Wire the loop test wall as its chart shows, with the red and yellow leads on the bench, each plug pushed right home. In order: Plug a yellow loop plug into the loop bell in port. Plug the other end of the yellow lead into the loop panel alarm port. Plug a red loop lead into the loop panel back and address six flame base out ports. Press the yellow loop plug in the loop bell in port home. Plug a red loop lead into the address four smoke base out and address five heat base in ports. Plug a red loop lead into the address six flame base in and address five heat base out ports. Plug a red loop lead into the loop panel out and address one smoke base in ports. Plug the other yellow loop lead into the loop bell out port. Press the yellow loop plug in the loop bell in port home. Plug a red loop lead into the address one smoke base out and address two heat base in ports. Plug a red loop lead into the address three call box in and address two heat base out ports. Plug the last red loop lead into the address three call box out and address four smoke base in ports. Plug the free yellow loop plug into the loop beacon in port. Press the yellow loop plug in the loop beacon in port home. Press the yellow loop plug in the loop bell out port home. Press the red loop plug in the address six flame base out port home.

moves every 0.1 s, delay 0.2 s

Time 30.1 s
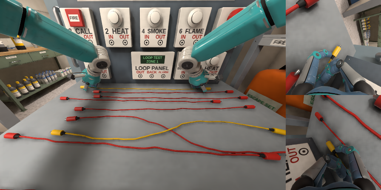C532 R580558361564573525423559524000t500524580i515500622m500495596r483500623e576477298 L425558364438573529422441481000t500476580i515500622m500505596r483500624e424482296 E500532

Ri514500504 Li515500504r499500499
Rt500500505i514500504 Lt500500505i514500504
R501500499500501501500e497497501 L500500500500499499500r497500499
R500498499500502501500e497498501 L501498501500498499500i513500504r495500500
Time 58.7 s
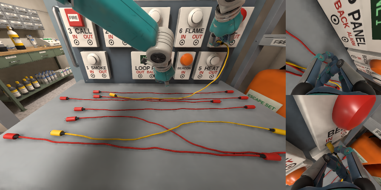C532 R582505363554561558535547419000t500524579i513500623m500495596r485500623e595435286 L527546355528573562480441578000t500476579i508500624m500506596r498500623e455470294 E500532

Rt500499504
Lt500501504
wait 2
R499497496t500500505 L499497496
R497495492 L499494491t500500505
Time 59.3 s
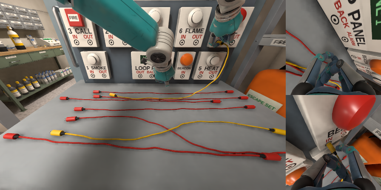C532 R582505363554561558535547419000t500523579i517500624m500494596r483500623e595435286 L527546355528573562480441578000t500477579i508500624m500505596r498500623e455470294 E500532

R495494484t500500506 L498488484
R494495476e502488493 L497483476t500500506
R494497465 L496477467
R495500457 L497472460
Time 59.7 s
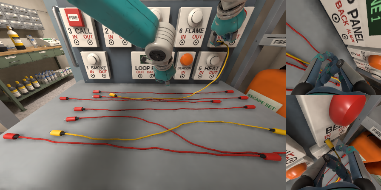C532 R580503357554561558535547419000t500524579i517500624m500494596r483500623e596432284 L526542348528573563480441578000t500476579i508500624m500506596r498500623e452465294 E500532

R497504455t500499504 L498471459
R499506457 L499473462t500501504e495474497
R499505467 L500479471e498478496
R499503478 L500485480
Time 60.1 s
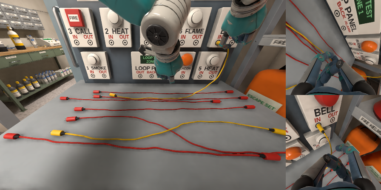C532 R579505339554561559535547419000t500523579i517500624m500495596r483500623e600428280 L525530332528573563480441578000t500476580i508500624m500505596r498500623e448454294 E500532

R499501489t500500505 L500492490
R500500496 L500497497t500500505
Rt500500506
Lt500500506
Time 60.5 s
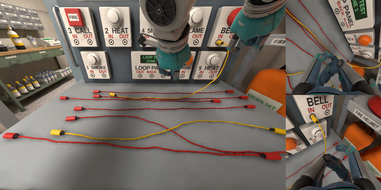C532 R578506333554561558535547419000t500524579i517500624m500494596r483500623e601427279 L525526327527573563480441578000t500476579i508500624m500506596r498500623e448449293 E500532

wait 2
Rt500500504 Li506500500m500506499r494500501
Rt500499504 Lt500501504m500506490
Li506500500m500507490r494500501
Li505500500m500507490r494500501
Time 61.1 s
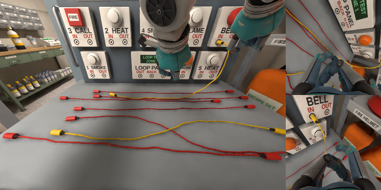C532 R578506333554561558535547419000t500524580i517500624m500495596r483500623e601427279 L525526327527573563480441578000t500476580i510500624m500505598r496500623e448450293 E500532

Rt500500505 Lt500500504m500506490r494500501
Lr494500500
Rt500500506 Lt500500505m500506490r494500500
Lm500506490r494500500
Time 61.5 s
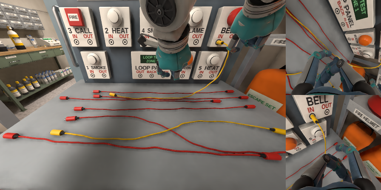C532 R578506333554561558535547419000t500524579i517500624m500494596r483500623e600427279 L525526327527573563480441578000t500477579i516500623m500506596r489500624e448450293 E500532

Lt500500506r497500499
Lm500506490r498500499
Rt500500504
Rt500499504 Lt500500504
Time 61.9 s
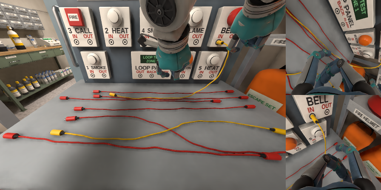C532 R578506333554561558535547419000t500524580i517500624m500495596r483500623e600427279 L525526327527573563480441578000t500477580i516500624m500506596r484500624e448450293 E500532

L499499499
L496500500499497501500
Rt500500505 L491501501499493502500
L485503503498488503500
Rt500500506 L479506505497483505500t500500505
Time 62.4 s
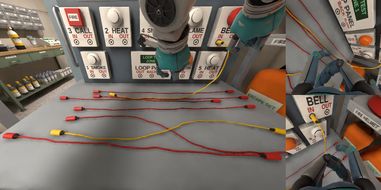C532 R578506333554561558535547419000t500523579i517500624m500494596r483500623e601427279 L524527327525574563478441578000t500477579i516500624m500506596r483500623e448450293 E500532

L474508506496479506500
L471509507496476507500
L469509508496474507500
Rt500499504 L468509508496474507500
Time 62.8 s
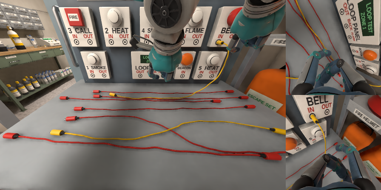C532 R578506333554561558535547419000t500524580i517500624m500495596r483500623e600427279 L512531330498578562460442571000t500477579i516500624m500506596r483500623e450451293 E500532

L468509508496475508500t500500504
L469510508495475508500
L469510509496475507500e507514500
Rt500500505 L468511509496476507500
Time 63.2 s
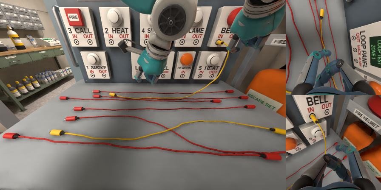C532 R578506333554561558535547419000t500523579i517500624m500495596r483500623e601427279 L499535333471580553444441558000t500477580i516500624m500506596r483500623e452457294 E500532

L469513509497479506500
Rt500500506 L471518507497483505500t500500505
L474520506498489503500
L479520505499494502500t500500506
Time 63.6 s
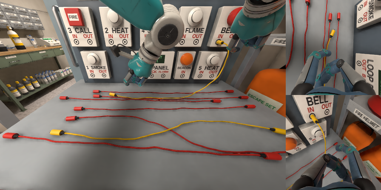C532 R578506333554561558535547419000t500524579i517500624m500494596r483500623e601427279 L485541337449579535433438541000t500477579i516500624m500506596r483500623e453464294 E500532

L484516504
Rt500500504 L490511502
Rt500499504 L496504500t500500504
L499501499
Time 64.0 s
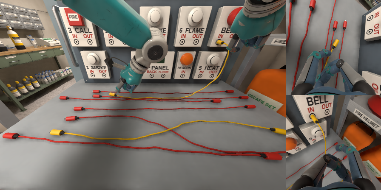C532 R578506333554561558535547419000t500524580i517500624m500495596r483500623e601427279 L477549339444578529431437536000t500476580i516500624m500505596r483500623e451470295 E500532

hold
Rt500500505
L500498499
Rt500500506 Lt500500505
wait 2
L494506503500496500500
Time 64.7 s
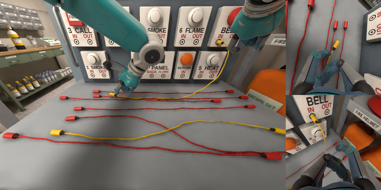C532 R578506333554561558535547419000t500524580i517500624m500494596r483500623e601427279 L476550339444578529431437536000t500476579i516500624m500506596r483500623e450470295 E500532

Rt500499504 L488513507501492500500
L485517508501493500500t500500504
L487516507500496500500
L491512504500498500500
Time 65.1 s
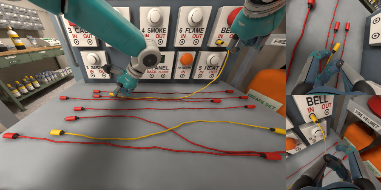C532 R578506333554561558535547419000t500523579i517500624m500495596r483500623e601427279 L472555341442578525429437530000t500476580i516500624m500505596r483500623e450475295 E500532

Rt500500505 L495508501
L498504500
Rt500500506 Lt500500505i501500500
Li502500500
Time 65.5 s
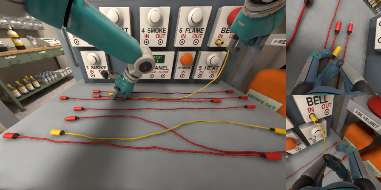C532 R578506333554561558535547419000t500524579i517500624m500494596r483500623e600427279 L470558343441577524428437529000t500476579i516500623m500506596r483500623e450479295 E500532

Li503500501
Li503500502r500500501
Rt500500504
Rt500499504 Lt500500504i501500502r499500502
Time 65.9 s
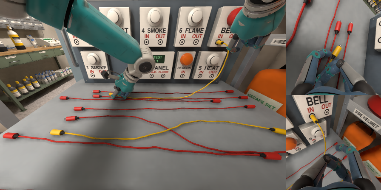C532 R578506333554561558535547419000t500524580i517500624m500495596r483500623e600427279 L470558343441577524428437529000t500476580i517500622m500506596r484500623e450479295 E500532

hold
hold
Rt500500505 L499500498500499499500
L499498498e502496501
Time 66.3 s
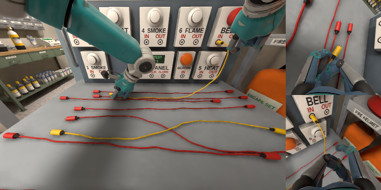C532 R578506333554561558535547419000t500523579i517500624m500494596r483500623e600427279 L470558343441577524428437529000t500476579i516500623m500506596r484500624e450478295 E500532

Rt500500506 L499497499t500500505i501500500r499500499
hold
hold
hold
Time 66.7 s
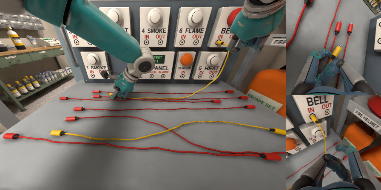C532 R578506333554561558535547419000t500524580i517500624m500494596r483500623e600427279 L469558342442578524428437528000t500476579i517500624m500506596r483500623e450477295 E500532

Rt500499504 Lt500500506i497500500r503500500
Lt500500504i494500500r506500500
Li494500500r506500500
Li494500500r506500500
Rt500500505 Li494500499r506500500
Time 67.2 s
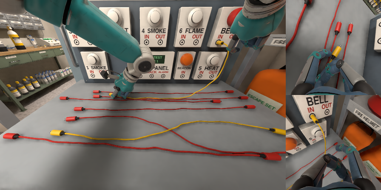C532 R578506333554561558535547419000t500523579i517500624m500495596r483500623e600427279 L469558342442578524428437528000t500476580i514500624m500505596r486500623e450477294 E500532

hold
Rt500500506 Lt500500505r506500499
Li496500499r508500498
Li494500499r508500498
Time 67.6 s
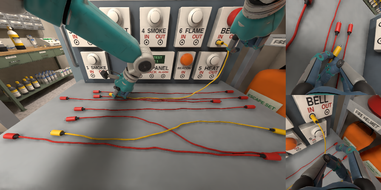C532 R578506333554561558535547419000t500524579i517500624m500494596r483500623e600427279 L470558343442578524428437528000t500476579i509500624m500506596r491500624e450477294 E500532

Li492500498r509500496
Rt500500504 Li491500497r509500495
Rt500499504 Lt500500504i489500495r506500496
Li488500494r504500497
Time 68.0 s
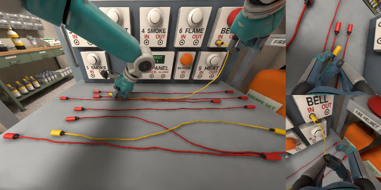C532 R578506333554561558535547419000t500524580i517500624m500495596r483500623e600427279 L470558343442578524428437528000t500476580i509500625m500505596r493500625e450477295 E500532

hold
Rt500500505
hold
Rt500500506
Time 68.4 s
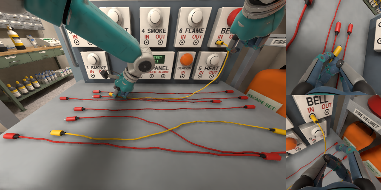C532 R578506333554561558535547419000t500523579i517500624m500494596r483500623e600427279 L470558342442578524428437528000t500476579i507500624m500506596r491500625e450477295 E500532

L500497499
L501493499
L503487498
Rt500499504 L506480496500502500500
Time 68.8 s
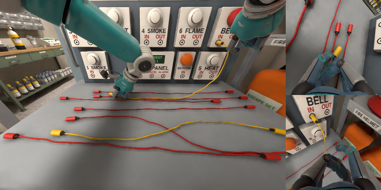C532 R578506333554561558535547419000t500524580i517500624m500495596r483500623e600427279 L470557342442578524427437528000t500477579i506500624m500506595r490500625e450476295 E500532

L512475494501507498500
L518472492502512497500
L525472489503517496500
Rt500500505 L530473487504521495500
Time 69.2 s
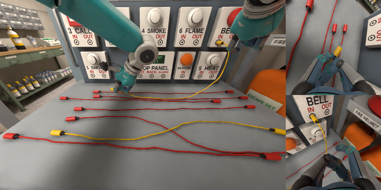C532 R578506333554561558535547419000t500523579i517500624m500495596r483500623e600427279 L475548341446579530429438534000t500477579i506500624m500506596r490500625e448468295 E500532

L534473486504523494500
Rt500500506 L535474486504525494500e497473497
L535478489504525494500e498478497
L536485494504525493500e502485497
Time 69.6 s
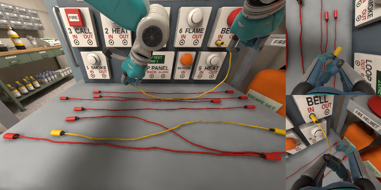C532 R578506333554561558535547419000t500524579i517500624m500494596r483500623e600427279 L489537336467580550439441553000t500477579i506500624m500506596r490500625e446456295 E500532

L538494501504525493500e503497499
Rt500500504 L540503509504525494500e504509501
Rt500499504 L541510515504525494500e505517502
L542515519505525493500e508520501
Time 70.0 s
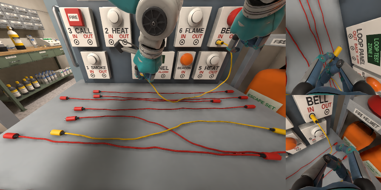C532 R578506333554561558535547419000t500524580i517500624m500495596r483500623e600427279 L506534337495579562456443569000t500477579i506500624m500506596r490500625e447454294 E500532

L537517522504522494500
Rt500500505 L530516524503518495500
L521512526503513496500
Rt500500506 L512509524502507498500
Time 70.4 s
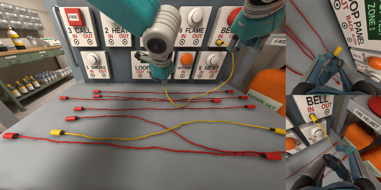C532 R578506333554561558535547419000t500523579i517500624m500494596r483500623e600427279 L523541346522575563475442578000t500477579i506500624m500506596r490500625e451463295 E500532

L505506520501503499500
L502503514
L500502507
Rt500499504
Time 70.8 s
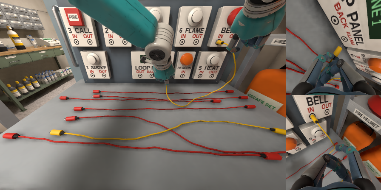C532 R578506333554561558535547419000t500524580i517500624m500495596r483500623e601427279 L526544355528573562480441578000t500477579i506500624m500506596r490500625e454469294 E500532

hold
L500498499
hold
Rt500500505
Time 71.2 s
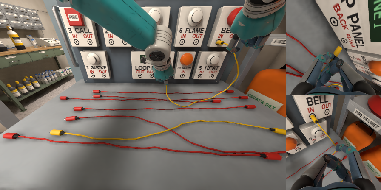C532 R578506333554561558535547419000t500523579i517500624m500495596r483500623e601427279 L526545355528573562480441578000t500477579i506500624m500506596r490500625e454470294 E500532

hold
Rt500500506
hold
L500498501
L500499504501499500500
Rt500500504 L501500507
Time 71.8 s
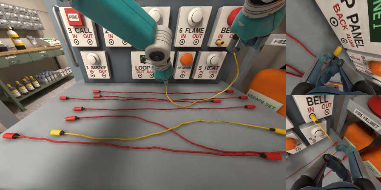C532 R578506333554561558535547419000t500524580i517500624m500495596r483500623e601427279 L526545356528573562479441578000t500476579i506500624m500506595r490500625e454470294 E500532

Rt500499504 L501500510501498500500
L500499510
L500498508
Rt500500505 L500498505
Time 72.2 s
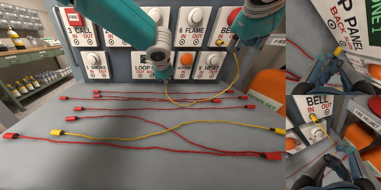C532 R578506333554561558535547419000t500524579i517500624m500495596r483500623e600427279 L526545359527572564478440577000t500477579i506500624m500506596r490500625e456472293 E500532

hold
Rt500500506
hold
hold
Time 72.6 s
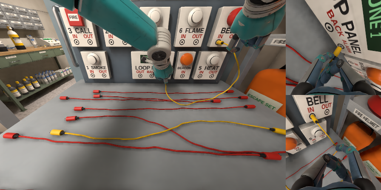C532 R578506333554561558535547419000t500524579i517500624m500494596r483500623e601427279 L527545361527572564478440577000t500476579i506500624m500506596r490500625e457473293 E500532

hold
Rt500499504
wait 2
L499498504
Rt500500505 L499498506
L499498508
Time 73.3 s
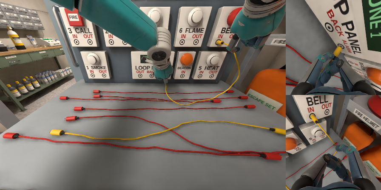C532 R578506333554561558535547419000t500523579i517500624m500494596r483500623e601427279 L527545361527572564478440577000t500477579i506500624m500506596r490500625e457473293 E500532

Rt500500506 L499497510501499500500
L499497510t500500506i501500499r505500498
L498498508i504500500r507500496
L498498503i506500500r509500495
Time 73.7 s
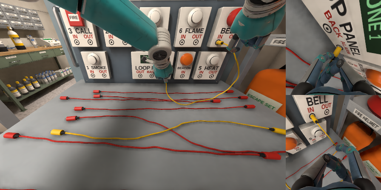C532 R578506333554561558535547419000t500524580i517500624m500494596r483500623e601427279 L527545363527572564478440577000t500476579i507500624m500506596r490500624e459475293 E500532

Rt500499504 L498498500i502500499r510500494
Lt500500504i499500499r510500495
Li494500498r510500495
L498499500
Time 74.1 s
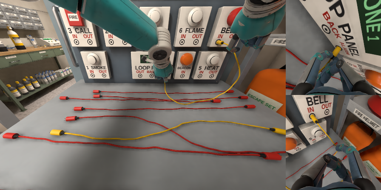C532 R578506333554561558535547419000t500523579i517500624m500495596r483500623e600427279 L527545363527572564477440577000t500476580i511500623m500505596r493500623e458474292 E500532

Rt500500505
L498499500i495500499r499500500
Rt500500506 Lt500500505i492500498
Li501500499r494500500
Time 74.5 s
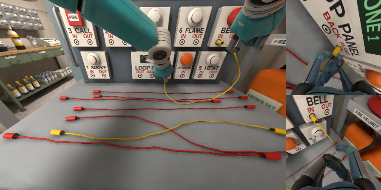C532 R578506333554561558535547419000t500524579i517500624m500494596r483500623e600427279 L527545363527572564477440577000t500476579i510500624m500506596r493500623e458474292 E500532

Li506500500r494500500
Lr494500500
Rt500500504 Li507500500r494500499
Rt500499504 Lt500500504i504500500r494500500
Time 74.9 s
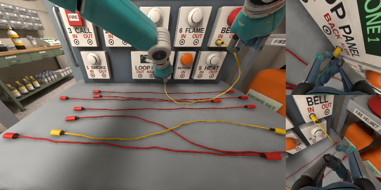C532 R578506333554561558535547419000t500524580i517500624m500495596r483500623e600427279 L526545363526572564477440577000t500476579i512500624m500505596r487500623e458474292 E500532

Lr497500500
Lr499500501
Rt500500505
Lt500500505r501500500
Rt500500506
hold
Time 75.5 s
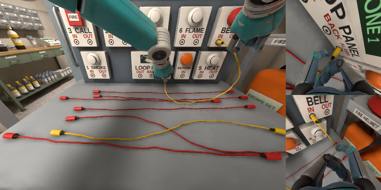C532 R578506333554561558535547419000t500524580i517500624m500494596r483500623e601427279 L526545363526572564477440577000t500476579i516500624m500506596r483500623e458474292 E500532

hold
R500500500501502501500 L499496496t500500506
R501502500502505502500t500499504 L498493490
R502505501503508503500 L497488481t500500504
R503508502505511504500 L497484472t500501504m500506490e487474504
R504511504507515505500 L497478461e488467503
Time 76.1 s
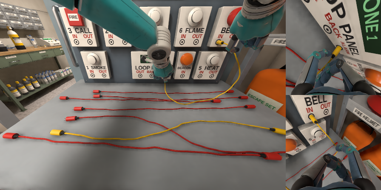C532 R579507334556561556530549418000t500524579i517500624m500495596r483500623e600428280 L526543360526572564477440577000t500476580i516500624m500505596r483500623e455470294 E500532

R504513504508517506500t500500505 L497475452
R504513504508518507500 L496474448499499501500t500500505m500506490
R505514504509519507500t500500506 L494475450499496501500
R506514504509519508500 L488481462498491502500t500500506m500506490
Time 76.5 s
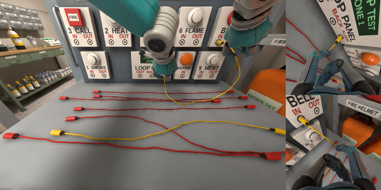C532 R581513336564561548504559420000t500524579i517500624m500494596r483500623e597435285 L524533340526572564477440577000t500477579i516500624m500506596r483500623e450456294 E500532

R506514505509519507500e494513508 L480490477497486502500
R505514505508519507500 L472498494496479503500
R505514505508519507500t500499504 L466503505495475504500
R506514505509519507500 L464506511494473505500t500500504
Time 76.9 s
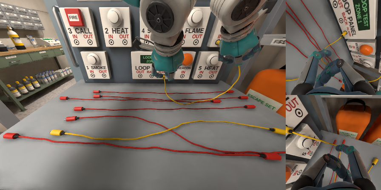C532 R583519338569562538478567429000t500524580i517500624m500495596r483500623e594441289 L517528330514574566467441574000t500476579i516500624m500506596r483500623e448450293 E500532

R506514505509519508500 L464507512494472505500t500501504
R505514505509519508500 L463507512495472505500e502507501
R505513505509519507500t500500505 L463507512495472505500
R505513504508519507500 L463507513495473505500t500500505
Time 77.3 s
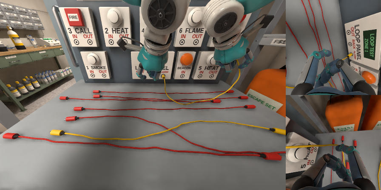C532 R586526340571566525452571448000t500523579i517500624m500495596r483500623e594448291 L501531334483579559443444560000t500477579i516500624m500505596r483500623e448453294 E500532

R506514505508519507500t500500506 L462507513495473505500
R506514505509519507500 L462507513495472505500t500500506
R506514505509518507500 L462507513495472505500
R506515506508516507500 L462507514495472505500
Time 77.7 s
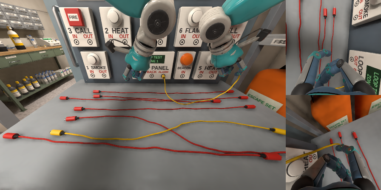C532 R588532342569571513433570474000t500524579i517500624m500494596r483500623e594455293 L484535340457581540427443537000t500476579i516500624m500506596r483500623e447459295 E500532

R508516508507515506500t500500504 L462508514495473504500
R509518511505511504500t500499504 L464511514496477504500t500500504
R510519513503507503500 L466515514497482504500
R509518513502504502500 L471519514498488503500
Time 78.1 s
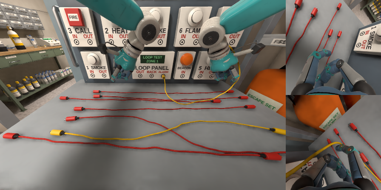C532 R591540345564576505424565498000t500524580i517500624m500495596r483500623e594462294 L468539345441580513421440511000t500476580i516500624m500505596r483500623e448469295 E500532

R508515512t500500505e491515503 L476520513499493501500
R506511509 L483516510t500500505
R505506506t500500506 L489511507501499500500
R502503502 L495505503
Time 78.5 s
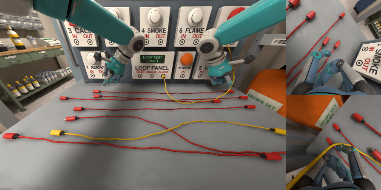C532 R595548351563578503422563504000t500524579i517500624m500494596r483500623e591469295 L456548351437578500422437500000t500476579i516500624m500505596r483500623e452482293 E500532

hold
Lt500500506
Rt500499504
Lt500501505
